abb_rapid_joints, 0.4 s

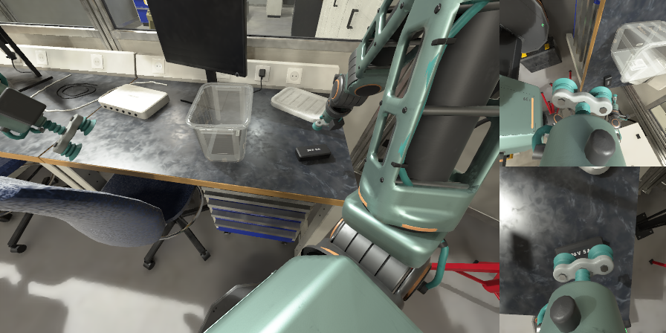R joints 164 8 -47 128 -8 -7 164, 385 -551 155, 34 -32 -88, -47 -87 13, 40. L joints 144 27 64 96 40 -60 44, 473 49 333, -9 -51 -85, 60 -71 36, 40. Torso joints 586. Camera 112 -46 544, 53 -37 -76, -58 -82 0
T_ROB_R: MoveAbsJ [163.8,7.6,-47.4,128.3,-8.2,-6.9,163.8], vmax, fine, tool0;
T_ROB_R: g_MoveTo 40.0;
T_ROB_L: MoveAbsJ [144.4,26.9,64.2,96.3,40.3,-59.5,44.1], vmax, fine, tool0;
T_ROB_L: g_MoveTo 40.0;
Set_torso [586.5];

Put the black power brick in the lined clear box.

T_ROB_R: MoveAbsJ [155.8,14.4,-45.9,119.0,-9.8,-22.9,164.5], vmax, fine, tool0;
T_ROB_L: MoveAbsJ [144.3,26.9,64.1,96.2,40.3,-59.5,44.1], vmax, fine, tool0;
